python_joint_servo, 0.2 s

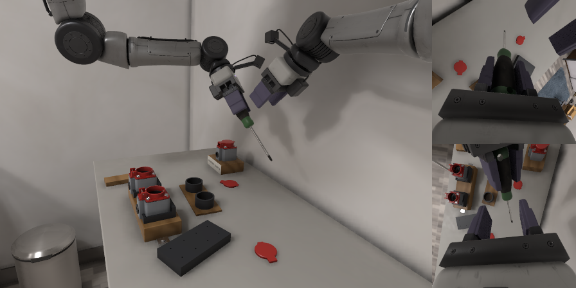R joints -21 36 -19 124 49 -55 -40, 286 -176 292, 29 60 -74, 91 -42 1, 50. L joints 22 8 -61 87 60 -71 -33, 323 -110 253, -30 -58 -76, -94 4 34, 33. Torso joints 691. Base. Camera -353 -271 372, 91 30 -30, 33 -94 4
right.servo_j([-0.369, 0.632, -0.325, 2.167, 0.860, -0.960, -0.702])
right.gripper.move(0.050)
left.servo_j([0.388, 0.147, -1.063, 1.514, 1.040, -1.240, -0.582])
left.gripper.move(0.033)
torso.move(0.691)
base.move(0.000, 0.000, 0.000)

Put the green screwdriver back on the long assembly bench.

left.servo_j([0.387, 0.147, -1.063, 1.516, 1.039, -1.239, -0.580])
left.gripper.move(0.000)
